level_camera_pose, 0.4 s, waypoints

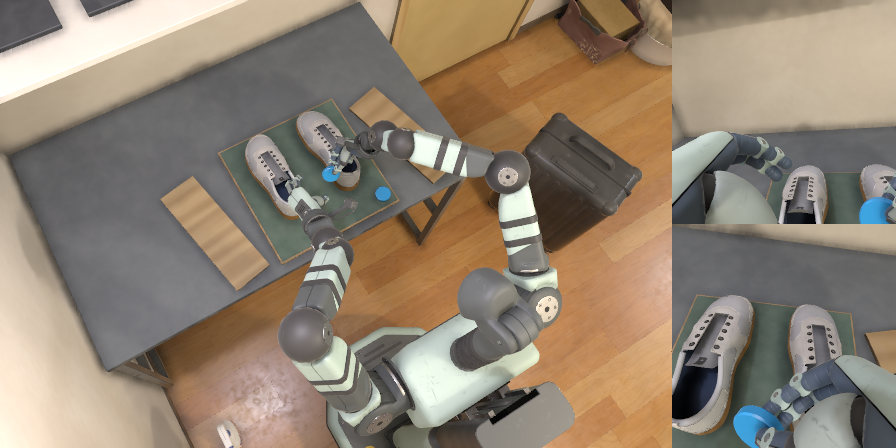R 78 1302 630, -44 76 -47, -12 47 87, 6, tips 12 29 104, 20 47 105, 5 47 105, -9 36 47. L 20 1249 548, 25 72 65, 86 15 -49, 62, tips 13 -2 105, 20 -76 105, 5 -76 105, -8 -34 55. Base. Camera 2260, 6 94 35, 100 -6 0
R519825407456576453488547587006t500500500i500500500m500500500r500500500 L505812387525572565586515451062t500500500i500500500m500500500r500500500 B500500500

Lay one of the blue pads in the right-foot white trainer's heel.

R524828415492592462468533589000t501510497i499494498m500495498r500500501 L499809388550570552584476452062m500499500r500501499
